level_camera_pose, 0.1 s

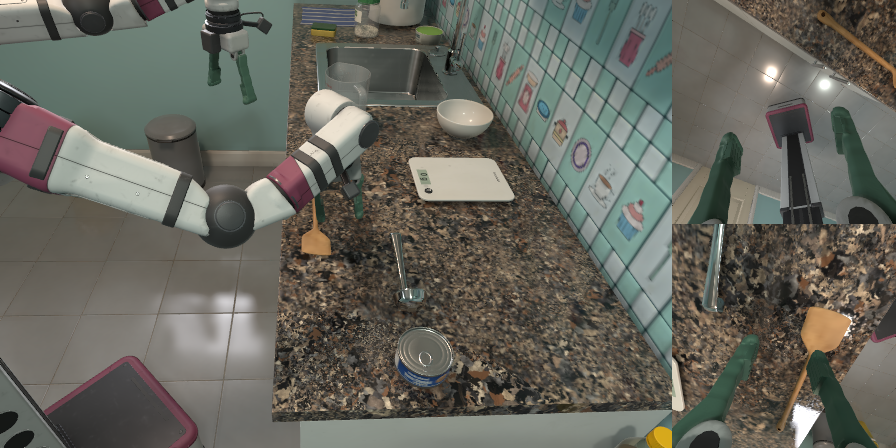R 32 554 672, 12 99 6, -99 12 -5, 56. L -196 417 890, 0 100 0, 74 0 -67, 100. Camera 629, 3 66 75, 100 -5 0
R508639418512599506401512495056 L451604472500600500574500433100

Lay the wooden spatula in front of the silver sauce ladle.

R502639429505600508400505495053
